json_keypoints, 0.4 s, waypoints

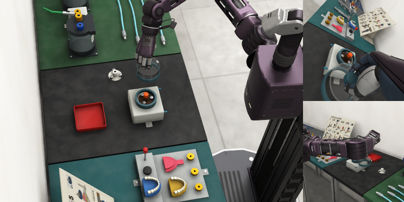R 442 -227 140, 0 0 -100, 33 94 0, 22, tips 12 22 104, 18 58 105, 2 58 105, -10 51 103, -23 53 92. Base. Camera 592 980 1566, -8 -58 -81, -100 9 3
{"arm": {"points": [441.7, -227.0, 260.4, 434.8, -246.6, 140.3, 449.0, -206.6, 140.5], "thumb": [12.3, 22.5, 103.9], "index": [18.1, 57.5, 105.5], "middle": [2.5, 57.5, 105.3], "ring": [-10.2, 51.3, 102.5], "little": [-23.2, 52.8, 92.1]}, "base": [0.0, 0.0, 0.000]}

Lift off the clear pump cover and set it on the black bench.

{"arm": {"points": [433.8, -267.1, 185.4, 423.4, -276.6, 65.4, 443.7, -257.2, 65.4], "thumb": [14.3, 43.2, 96.9], "index": [17.3, 44.5, 101.5], "middle": [3.1, 49.8, 102.5], "ring": [-10.2, 52.1, 102.5], "little": [-23.1, 53.7, 92.2]}, "base": [0.0, 0.3, 0.000]}
